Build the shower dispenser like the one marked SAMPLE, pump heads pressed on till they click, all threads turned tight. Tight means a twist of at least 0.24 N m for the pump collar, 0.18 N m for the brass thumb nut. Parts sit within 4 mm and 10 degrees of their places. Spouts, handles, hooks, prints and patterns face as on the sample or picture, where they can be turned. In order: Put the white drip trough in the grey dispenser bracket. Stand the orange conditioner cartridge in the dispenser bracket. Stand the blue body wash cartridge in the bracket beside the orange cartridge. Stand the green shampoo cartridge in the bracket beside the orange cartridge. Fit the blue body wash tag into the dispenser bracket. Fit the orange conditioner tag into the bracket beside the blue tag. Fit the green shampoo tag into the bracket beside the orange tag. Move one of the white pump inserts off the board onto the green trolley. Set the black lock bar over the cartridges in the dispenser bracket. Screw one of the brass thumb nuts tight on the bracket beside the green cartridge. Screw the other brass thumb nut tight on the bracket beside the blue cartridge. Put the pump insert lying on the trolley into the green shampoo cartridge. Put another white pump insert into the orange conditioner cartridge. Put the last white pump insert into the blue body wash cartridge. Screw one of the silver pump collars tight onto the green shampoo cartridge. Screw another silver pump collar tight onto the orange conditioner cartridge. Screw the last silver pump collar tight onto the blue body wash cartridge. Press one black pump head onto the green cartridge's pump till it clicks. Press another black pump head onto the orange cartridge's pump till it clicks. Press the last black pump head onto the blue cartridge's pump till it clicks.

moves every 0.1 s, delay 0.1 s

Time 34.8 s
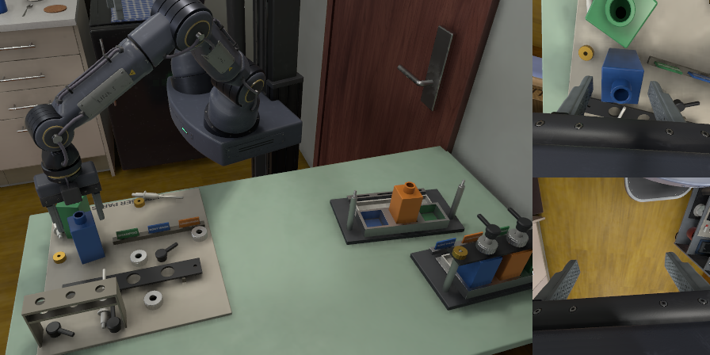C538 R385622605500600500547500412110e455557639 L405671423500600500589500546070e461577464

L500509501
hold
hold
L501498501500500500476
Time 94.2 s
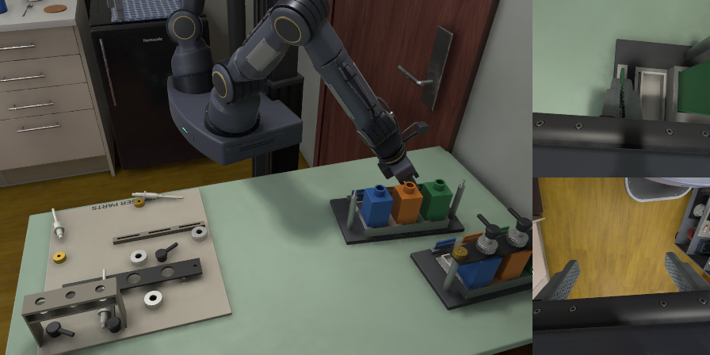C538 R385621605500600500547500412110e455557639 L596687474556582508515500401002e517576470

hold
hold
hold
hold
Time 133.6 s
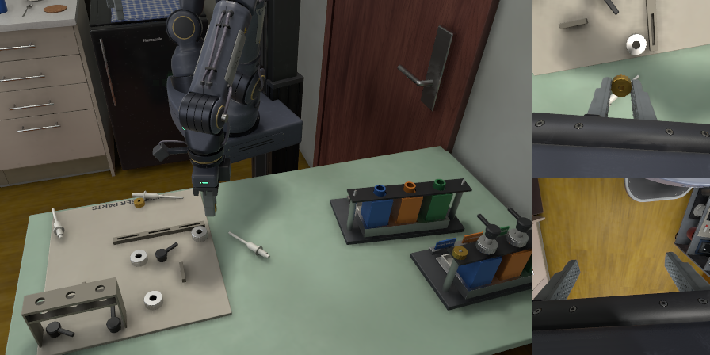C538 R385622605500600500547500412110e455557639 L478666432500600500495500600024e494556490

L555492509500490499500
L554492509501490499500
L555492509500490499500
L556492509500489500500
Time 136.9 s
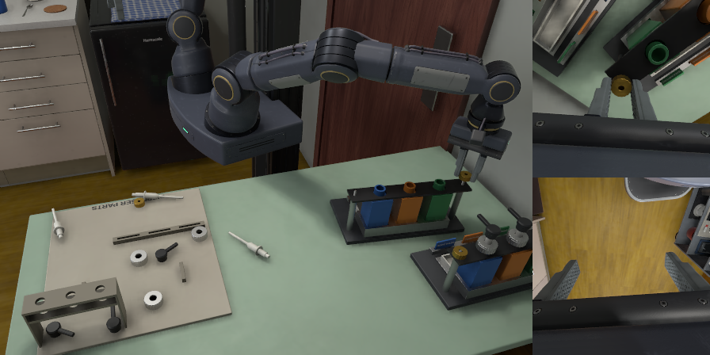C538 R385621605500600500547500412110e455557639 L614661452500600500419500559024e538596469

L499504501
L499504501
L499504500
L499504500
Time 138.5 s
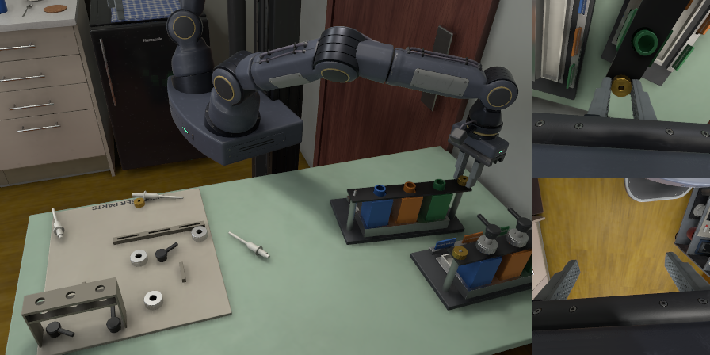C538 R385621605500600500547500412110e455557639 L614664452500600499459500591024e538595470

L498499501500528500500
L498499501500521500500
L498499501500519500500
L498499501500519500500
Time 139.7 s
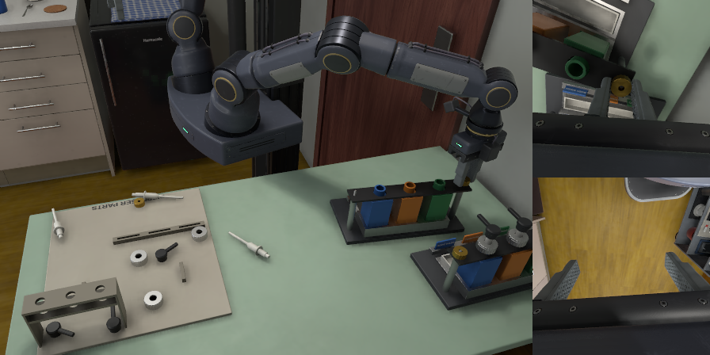C538 R385621605500600500547500412110e455557639 L614664452500600500597500525024e540592475

L499499502500557500500
L499499502500558499500
L499499502500556499500
L499499502500557499500
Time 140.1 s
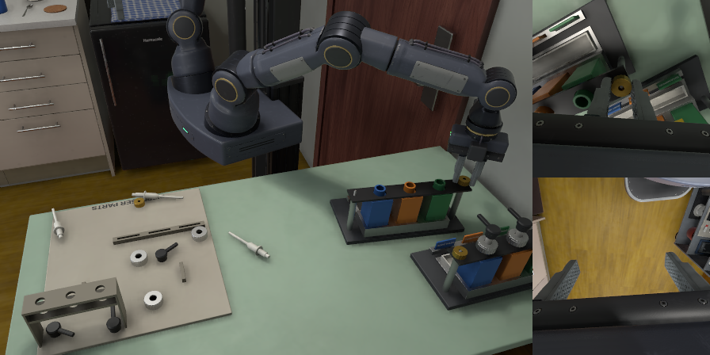C538 R385621605500600500547500412110e455557639 L614664452500600499590500456024e541591477

L499499502500557499500
L499499502500557499500
L500499502500554499500
L500499501500534499500
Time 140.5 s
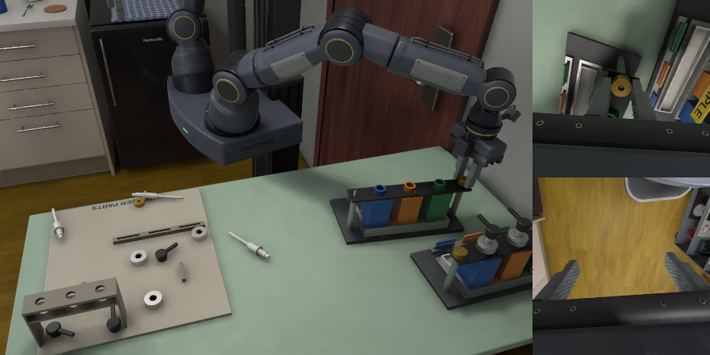C538 R385621605500600500547500412110e455557639 L613664452500600500528500404024e542590480

hold
L500499501500502500500
hold
hold
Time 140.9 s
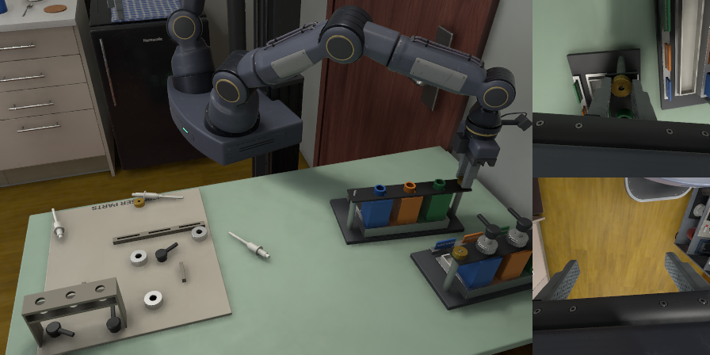C538 R385621605500600500547500412110e455557639 L613664452500600500498500400024e543590481

L500499501500500499510
L500499501500500499506
hold
hold
L499499501500496500500
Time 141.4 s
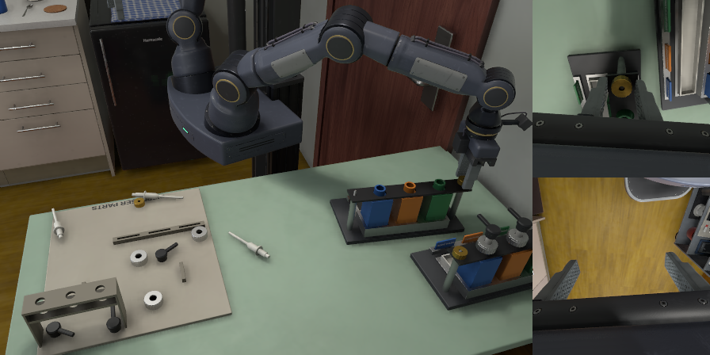C538 R385621605500600500547500412110e455557639 L614664452500600500498500400032e543589481

L498499500500477500500
L498499500500457500500
L499499500499447500500
L499499501500443500500e496504491
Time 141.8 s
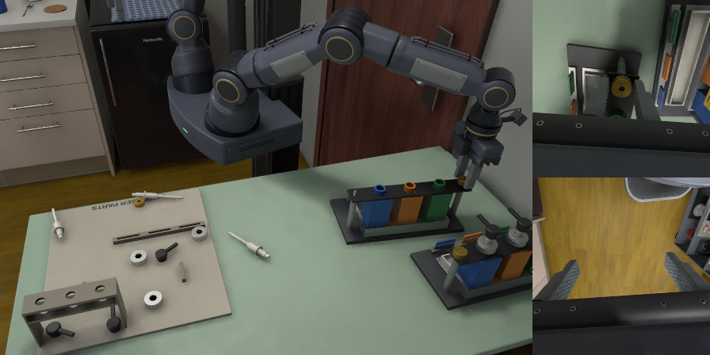C538 R385621605500600500547500412110e455557639 L614664452500600500538500407030e542590479

L499499501500442500500
L499499500500444500500
L499499501500445500500
L499499500500444500500
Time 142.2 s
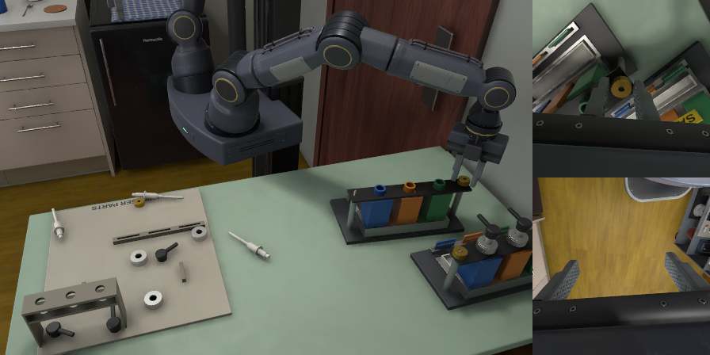C538 R385621605500600500547500412110e455557639 L614664452500600500590500456030e541591477

L499499500499444500500
L499499501499443500500
L499499501500444500500
L499499500500444501500
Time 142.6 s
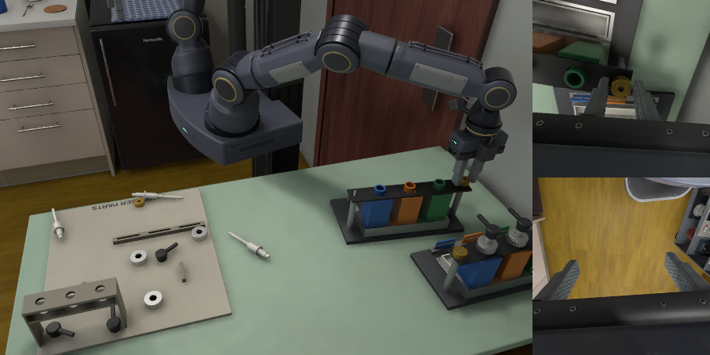C538 R385621605500600500547500412110e455557639 L614664452500600500594500535030e540592474

L499499500500444501500
L499499501500442500500
L499499501500444500500
L499499501500443500500
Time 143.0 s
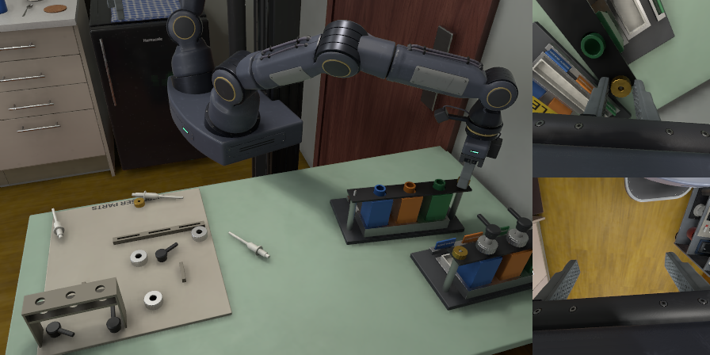C538 R385621605500600500547500412110e455557639 L614664452500600500529500596030e539594472

L499499501500443500500
L499499500500444500500
L499499500500443500500
L499499501500443500500
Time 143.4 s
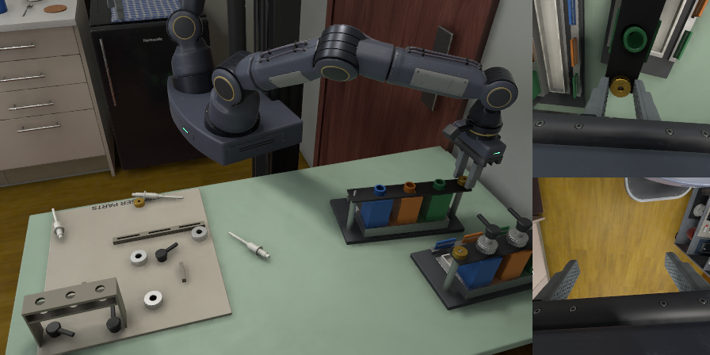C538 R385621605500600500547500412110e455557639 L614664452499600500450500587030e538596470

L499499501500443500500
L499499501500444500500
L499499500500444500500e497506493
L499499501500443500500
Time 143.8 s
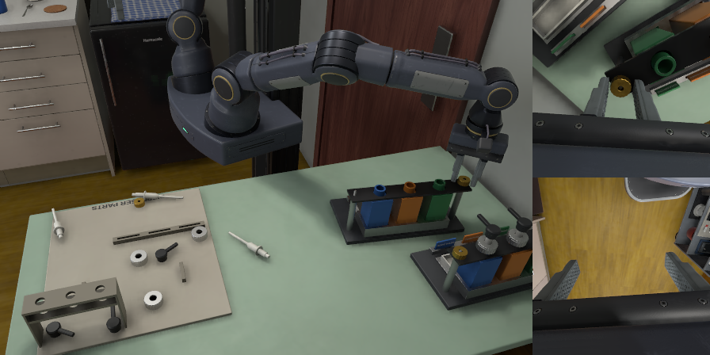C538 R385621605500600500547500412110e455557639 L614664452499600500402499522030e538598468

L499499500500444500500
L500499501500443499500
L499499501500443499500
L499499500500446500500
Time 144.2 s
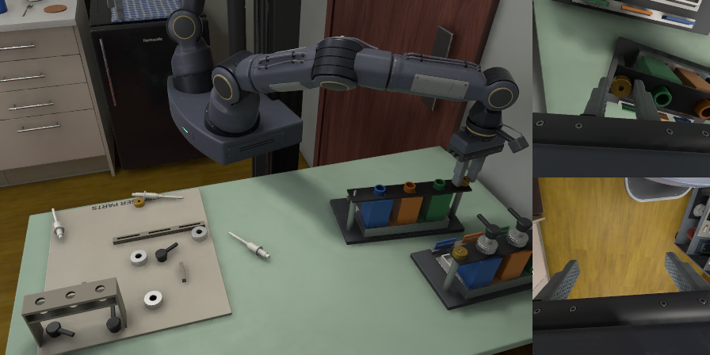C538 R385621605500600500547500412110e455556639 L614664452500600500417500444030e537599466

L499499500500466500500
hold
hold
L499499501500500500491
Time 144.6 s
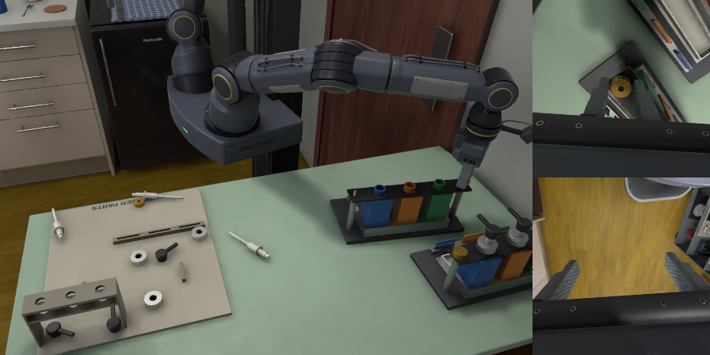C538 R385621605500600500547500412110e455556639 L614664452500600500446500416030e537600465

hold
hold
hold
L499499501500504500495
L499499501500522500500
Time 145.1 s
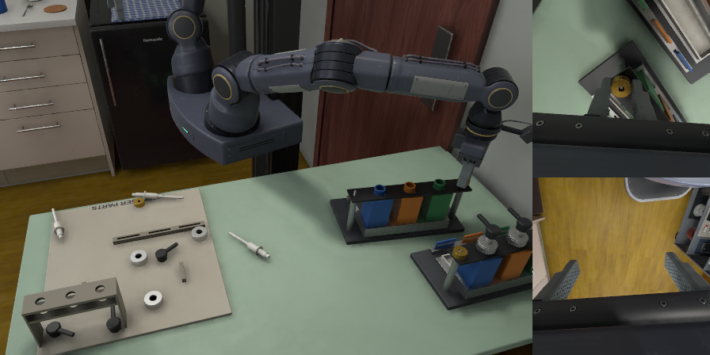C538 R385621605500600500547500412110e455556639 L614664452500600500446500416024e537600465

L499499501500542500500
L499499501500551500500
L499499501500554500500
L499499501500554500500
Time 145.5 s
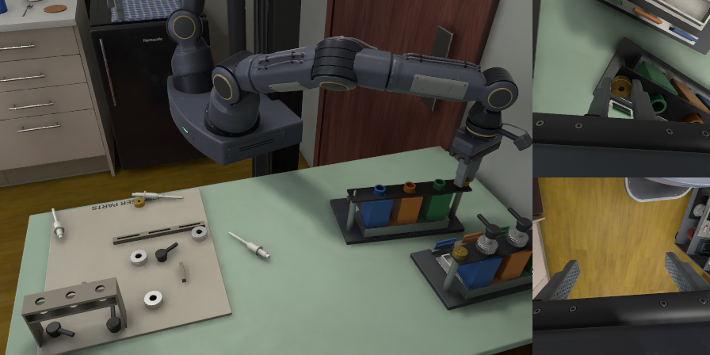C538 R385621605500600500547500412110e455556639 L614664452500600500412500452024e537599466

L499499501500554500500e501498502
L499499501500554500500
L499499501500555500500
L499499501500554500500
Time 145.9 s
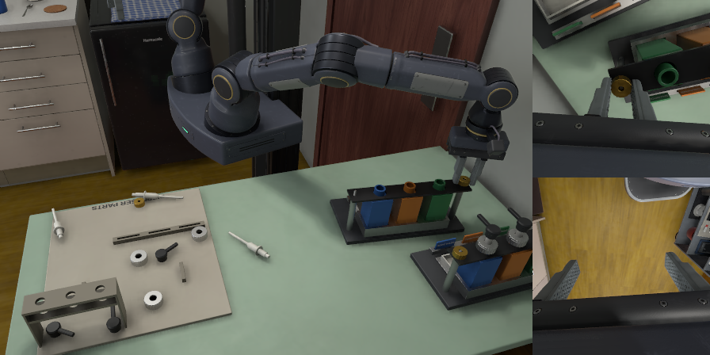C538 R385621605500600500547500412110e455556639 L614664452500600500404500529024e537597468

L499499501500554500500
L499499501500554500500
L499499501500554500500
L499499501500555500500
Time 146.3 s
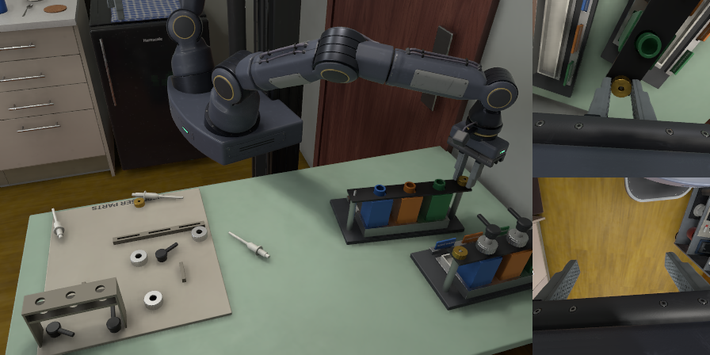C538 R385621605500600500547500412110e455556639 L614664452500600500452500588024e538596470

L499499501500555500500
L499499501500554500500
L499499501500555500500
L499499501500555500500
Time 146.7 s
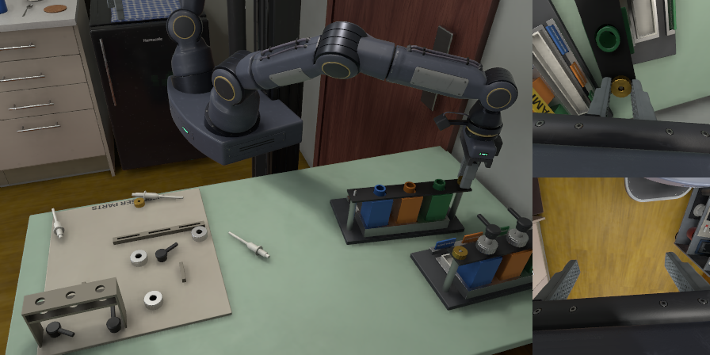C538 R385621605500600500547500412110e455556639 L614664452500600500528500596024e539594472

L499499501500555500500
L499499501500554500500
L499499501500555500500
L499499501500554500500
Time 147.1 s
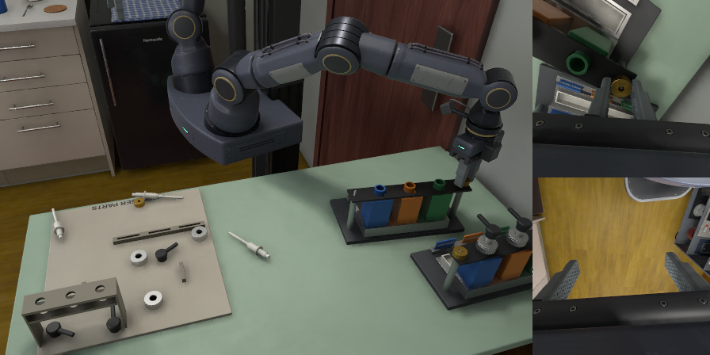C538 R385621605500600500547500412110e455556639 L614664452500600500592500539024e540592475

L499499501500554500500
L499499501500555500500
L499499501500555500500e500499503
L499499501500554500500
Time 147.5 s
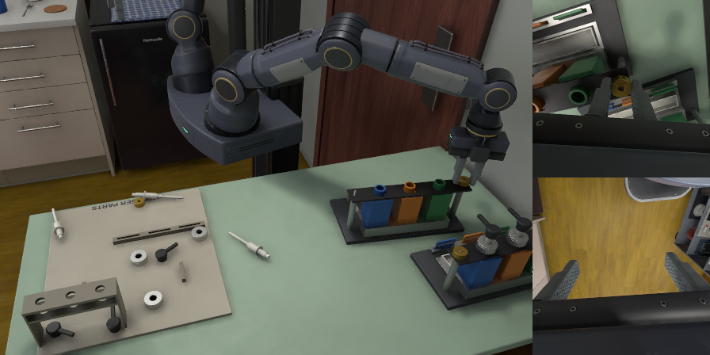C538 R385621605500600500547500412110e455556639 L614664452500600500596500471024e541591477

L499499501500555500500
L499499501500555500500
L499499501500555500500
L499499501499554500500
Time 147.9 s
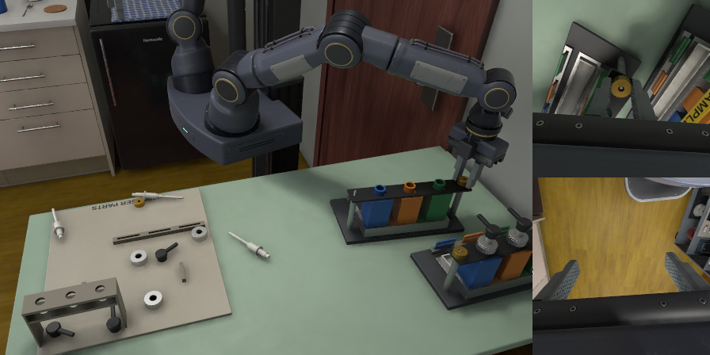C538 R385621605500600500547500412110e455557639 L614664452500600500538500408024e542590479

L499499501500551500500
L499499501500532500500
hold
L499499501500502500500
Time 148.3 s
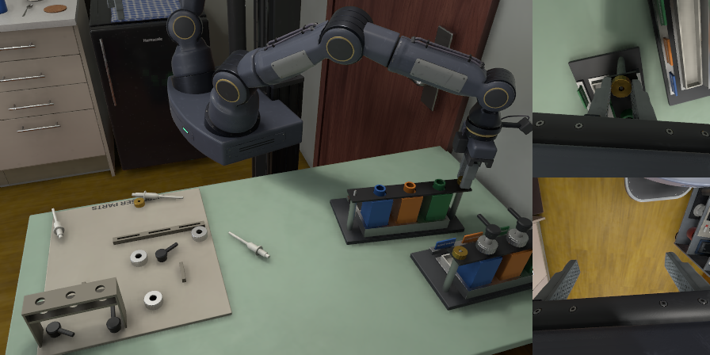C538 R385621605500600500547500412110e455557639 L614664452500600500481500402024e543590481

hold
L499499501500500500510
L499499501500500500507
hold
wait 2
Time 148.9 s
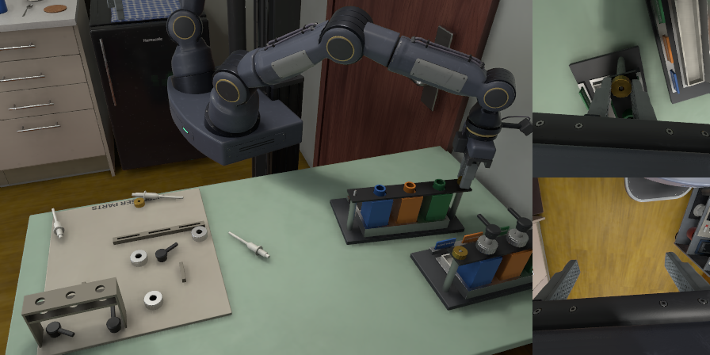C538 R385621605500600500547500412110e455557639 L614664452500600500481500402034e543590481

hold
L499499500500496500500
L499499500500478499500
L499499500500459499500
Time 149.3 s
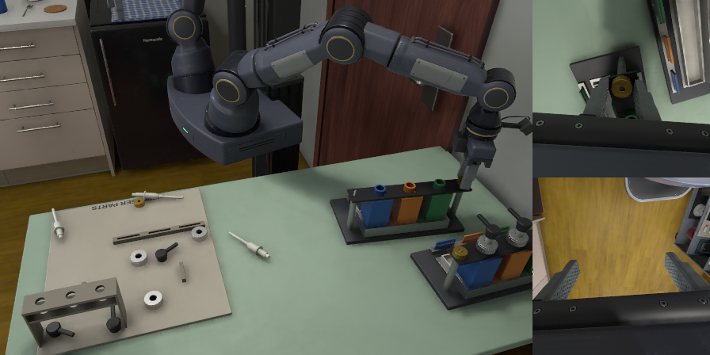C538 R385621605500600500547500412110e455557639 L614664452500600500486500401031e542590480

L499499500499448500500
L499499501500445500500
L499499501500445500500
L499499501500446500500
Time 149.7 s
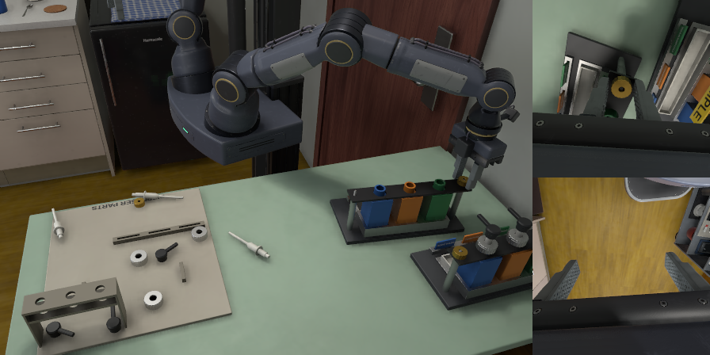C538 R385621605500600500547500412110e455557639 L614664452500600500557500418031e541590478

L499499501500446500500
L499499500500446500500
L499499500500446500500
L499499501500446500500
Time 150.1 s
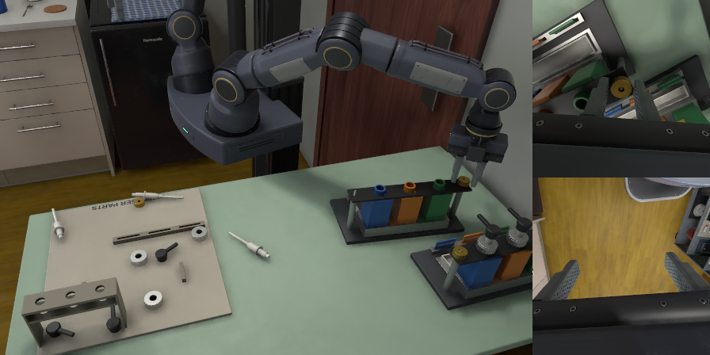C538 R385621605500600500547500412110e455557639 L614664452500600500596500472031e540591476

L499499501500446500500
L499499501500445500500
L499499501501445500500
L499499501501445500500
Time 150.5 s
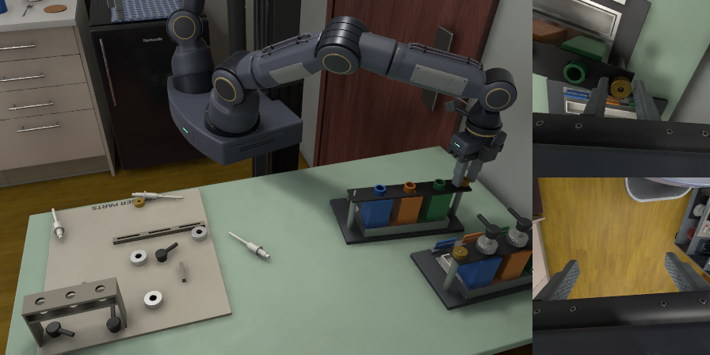C538 R385621605500600500547500412110e455557639 L614664452500600501582500557031e540593473

L499499500500446500500
L499499500500446499500
L499499501500445499500
L499499501500445500500
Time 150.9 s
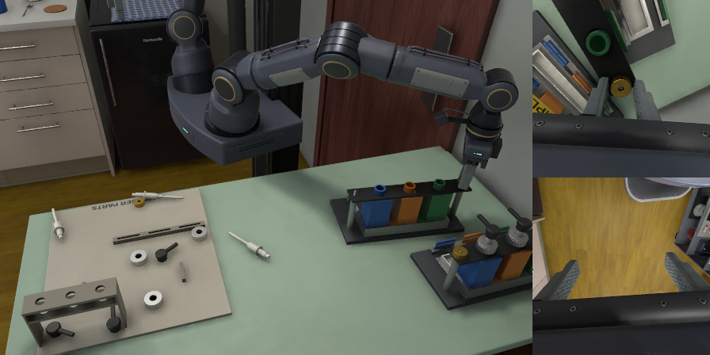C538 R385621605500600500547500412110e455557639 L614664452500600501518499598031e539595471

L499499501500447500500
L499499500500447500500
L499499500500446500500e497506494
L499499501500445499500
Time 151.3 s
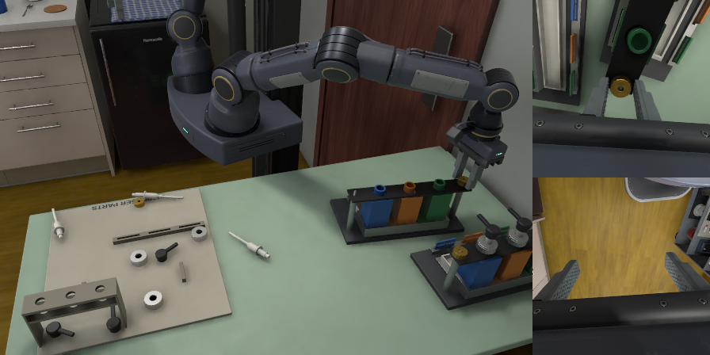C538 R385621605500600500547500412110e455557639 L614664452499600501443499582031e539597469

L499499501500446499500
L499499501500446500500
L499499501500446500500
L499499500500446499500
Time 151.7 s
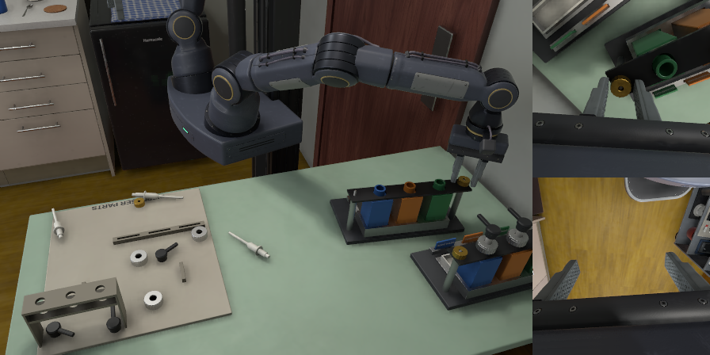C538 R385621605500600500547500412110e455557639 L614664452499600500402499518031e538599468

L499499500500445499500
L499499500500446500500
L499499501500447500500
L499499501500450499500
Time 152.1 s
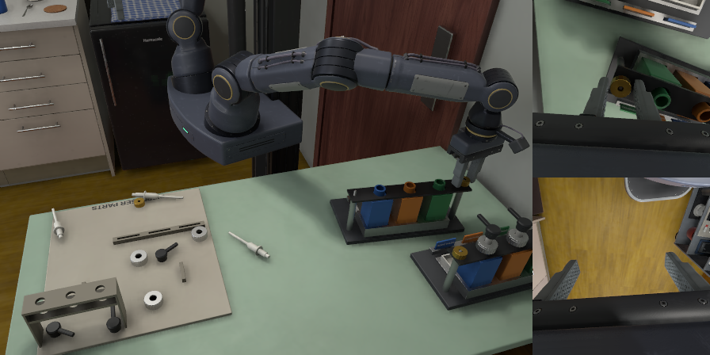C538 R385621605500600500547500412110e455557639 L614664452499600500418499442031e537600466

L499499501500468499500
hold
L500499501500498500500
L499499501500500500490
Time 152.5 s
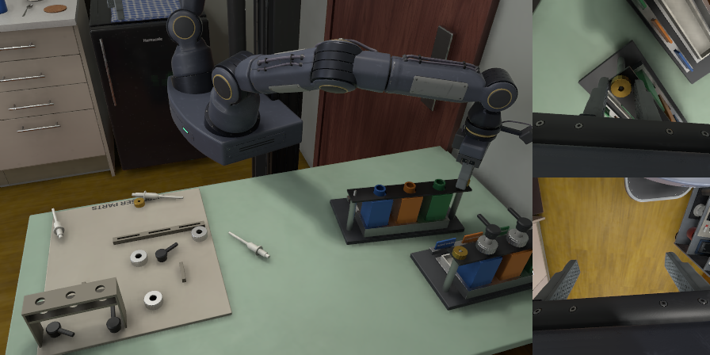C538 R385621605500600500547500412110e455557639 L614664452500600500446500416031e537600465

hold
hold
hold
hold
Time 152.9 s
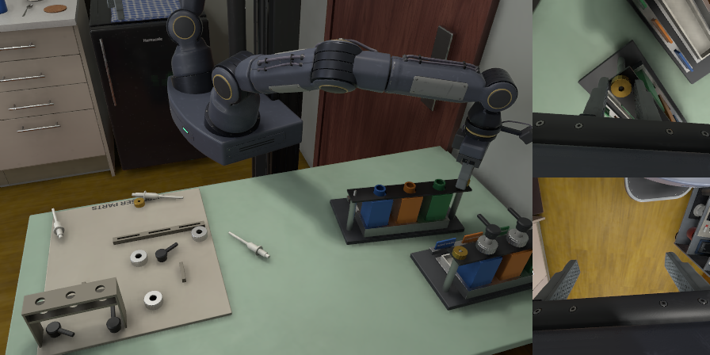C538 R385621605500600500547500412110e455557639 L613665452500600500446500416030e537600465

hold
L500498501500503500500
L499498501500522500495
L499499501499542500500e501498502
